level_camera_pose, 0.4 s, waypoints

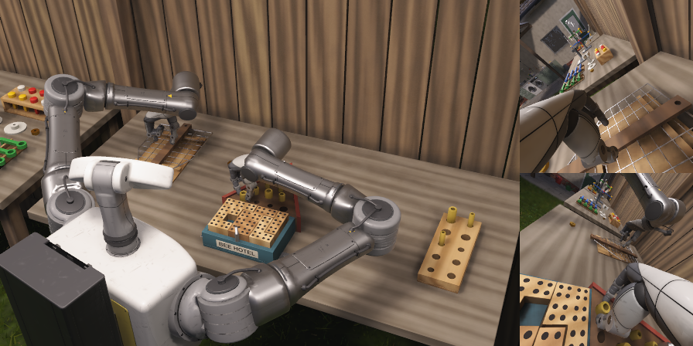R -95 1119 1411, -2 100 1, -64 -2 76, 11, tips 15 30 133, 17 67 135, 7 48 68, -11 46 60. L -349 1118 1697, 0 100 0, 95 0 -32, 25, tips 14 -22 134, 17 -79 136, 6 -47 80, -11 -44 71. Base. Camera 1188, -3 60 80, 100 4 0
R476780603498600501436498576011t500500500i500500500m500500500r500500500 L413779674500600500595500468025t500500500i500500500m500500500r500500500 B500500500

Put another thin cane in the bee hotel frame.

R481768601498600501437498578016t499499501i499505500m499498513r500497511 L413779674500600500595500468026t500500501
